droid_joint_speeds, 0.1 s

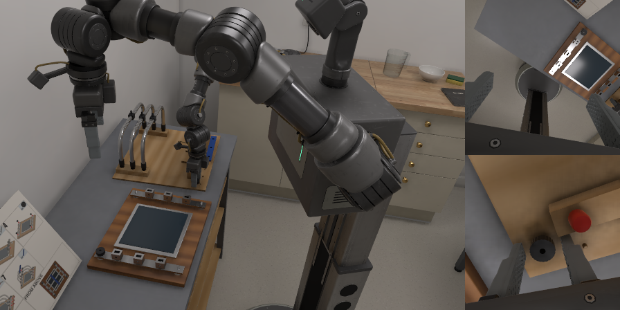R joints 67 64 -121 112 -43 -26 -25, 311 -425 26, 0 0 -100, -43 -90 0, 42. L joints 135 -13 -147 48 -82 75 130, 594 98 594, 0 0 -100, 0 -100 0, 110. Torso joints 923. Base. Camera 502 821 1054, -21 -79 -58, -98 21 7

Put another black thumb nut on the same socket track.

[0.02, 0.01, 0.01, 0.01, -0.02, 0.01, 0.01, 0.98, 0.00, 0.00, 0.01, 0.00, 0.00, -0.01, 0.00, 0.00, 0.000, 0.000, 0.000, 0.00]
